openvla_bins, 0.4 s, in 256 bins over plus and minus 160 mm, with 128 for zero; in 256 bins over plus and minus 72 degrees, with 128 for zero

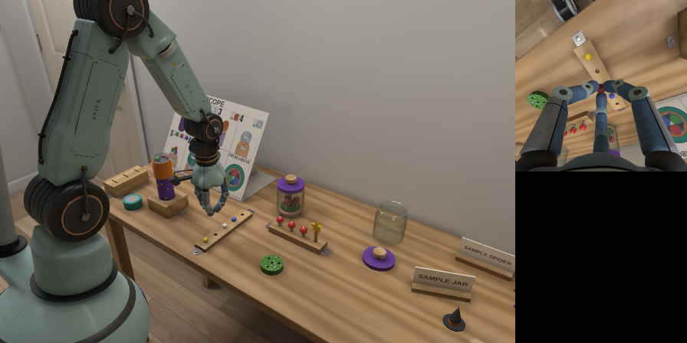R -128 103 1118, 2 86 50, 12 -50 86, 10, tips 0 -13 147, 11 6 146, -12 7 147. Base. Camera 745, -2 -87 -50

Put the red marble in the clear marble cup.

90 53 128 128 125 126 0 128 129 128 127 128 127 129 127 127 128 128 128
